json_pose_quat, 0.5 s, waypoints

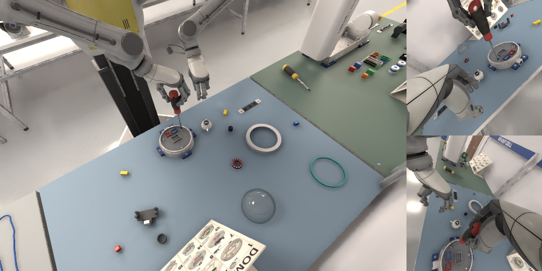R 516 46 208, 0 2 -100, 57 82 2, 26, tips 15 28 134, 25 70 135, 7 71 135, -11 65 132. L 432 192 94, 0 0 -100, -98 20 0, 42, tips 14 -22 134, 26 -80 135, 7 -80 135, -11 -44 71. Base. Camera 1014 -154 705, -50 31 -81, 57 82 -4
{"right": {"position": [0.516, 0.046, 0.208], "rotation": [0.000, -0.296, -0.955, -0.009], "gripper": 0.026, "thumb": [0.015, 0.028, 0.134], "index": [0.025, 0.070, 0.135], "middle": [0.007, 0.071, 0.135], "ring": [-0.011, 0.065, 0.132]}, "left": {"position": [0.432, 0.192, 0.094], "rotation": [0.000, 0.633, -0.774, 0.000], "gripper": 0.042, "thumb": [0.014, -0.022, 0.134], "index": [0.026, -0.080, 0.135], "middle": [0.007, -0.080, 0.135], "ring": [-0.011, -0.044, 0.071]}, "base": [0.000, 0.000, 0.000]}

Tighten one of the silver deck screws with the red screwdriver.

{"right": {"position": [0.516, 0.046, 0.203], "gripper": 0.011, "thumb": [0.008, 0.046, 0.129], "index": [0.024, 0.060, 0.132], "middle": [0.007, 0.065, 0.133]}, "left": {"index": [0.026, -0.079, 0.135], "middle": [0.007, -0.079, 0.135]}}
